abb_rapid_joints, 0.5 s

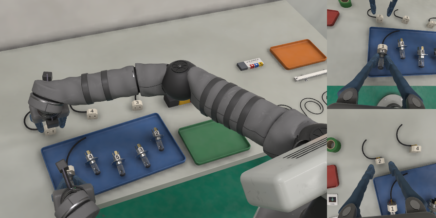R joints 82 18 -97 56 -142 89 57, 749 -212 72, 32 -27 -91, -62 -78 1, 46. L joints 54 21 -79 98 43 -61 58, 585 -97 38, 55 -51 -66, -67 -74 0, 15. Camera 114 359 1056, 29 -61 -74, -86 -50 8
T_ROB_R: MoveAbsJ [82.4,18.0,-96.6,56.2,-142.5,88.9,57.0], vmax, fine, tool0;
T_ROB_R: g_MoveTo 45.9;
T_ROB_L: MoveAbsJ [53.5,20.6,-78.7,98.2,42.8,-60.5,57.6], vmax, fine, tool0;
T_ROB_L: g_MoveTo 14.7;

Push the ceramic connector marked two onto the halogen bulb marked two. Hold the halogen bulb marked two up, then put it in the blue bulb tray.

T_ROB_R: MoveAbsJ [81.7,17.1,-96.7,54.1,-142.7,86.9,57.1], vmax, fine, tool0;
T_ROB_L: MoveAbsJ [53.3,20.5,-78.8,97.9,42.5,-60.4,57.6], vmax, fine, tool0;
T_ROB_L: g_MoveTo 30.9;
